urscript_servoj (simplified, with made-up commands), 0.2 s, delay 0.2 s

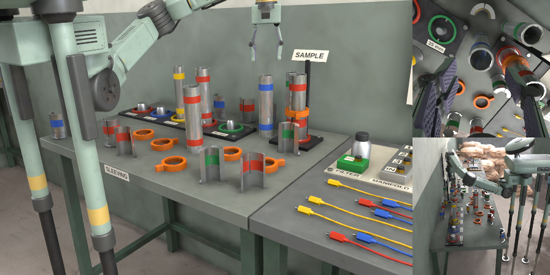R joints -21 113 74 80 69 108 84, 712 -210 250, 1 0 -100, 50 -87 0, 62. Torso joints 615. Base. Camera -286 -823 412, 71 62 -34, 64 -76 -5
servoj([-0.3616, 1.9702, 1.2934, 1.4016, 1.2124, 1.8922, 1.4643])
rq_move(123)
set_torso([0.615])
set_base([0.000, 0.000, 0.0000])

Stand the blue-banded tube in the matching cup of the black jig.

servoj([-0.3763, 1.9362, 1.3123, 1.4518, 1.2314, 1.8548, 1.4472])
set_base([0.000, 0.000, -0.0001])
